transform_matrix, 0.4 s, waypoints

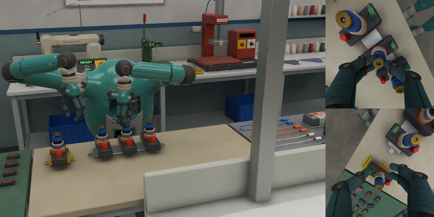R 420 -272 180, 0 0 -100, 77 64 0, 44, tips 0 -31 145, 12 30 146, -12 30 147. L 451 -54 136, 0 -1 -100, -78 63 -1, 18, tips 0 17 145, 12 -18 146, -12 -18 146. Base. Camera 1867 -319 688, -90 28 -33, 30 96 -1
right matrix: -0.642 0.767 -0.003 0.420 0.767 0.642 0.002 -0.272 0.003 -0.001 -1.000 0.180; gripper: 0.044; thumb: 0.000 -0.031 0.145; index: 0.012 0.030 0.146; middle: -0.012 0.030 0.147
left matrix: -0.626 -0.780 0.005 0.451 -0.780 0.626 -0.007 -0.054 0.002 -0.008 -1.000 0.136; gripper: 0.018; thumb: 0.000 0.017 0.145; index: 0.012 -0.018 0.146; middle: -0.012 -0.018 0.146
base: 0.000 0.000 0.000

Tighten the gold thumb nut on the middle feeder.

right matrix: -0.642 0.767 -0.003 0.420 0.767 0.642 0.001 -0.272 0.003 -0.001 -1.000 0.180
left matrix: -0.877 -0.481 0.004 0.451 -0.481 0.877 -0.003 -0.052 -0.002 -0.004 -1.000 0.135; gripper: 0.023; thumb: 0.000 0.020 0.145; index: 0.012 -0.022 0.147; middle: -0.012 -0.021 0.147
